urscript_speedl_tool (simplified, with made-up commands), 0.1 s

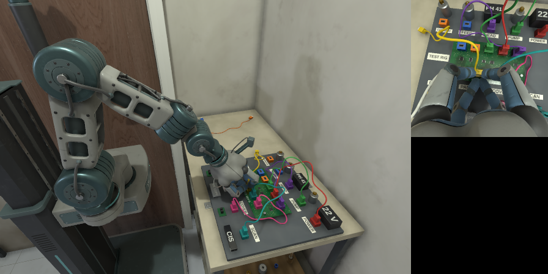R 103 510 480, 52 84 18, -33 40 -86, 11, tips 0 -21 157, 17 0 156, 0 9 153, -9 0 153. Base. Camera 562, -3 56 83, 100 5 0

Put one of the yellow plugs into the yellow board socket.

speedl(in_tool([0.000, 0.004, 0.014, 0.00, 0.00, 0.00]), a=5)
rq_move(255)
set_thumb([0.000, 0.000, 0.000])
set_index([0.000, 0.000, 0.000])
set_middle([0.000, 0.000, 0.000])
set_ring([0.000, 0.000, 0.000])
set_base([0.000, 0.000, 0.00])
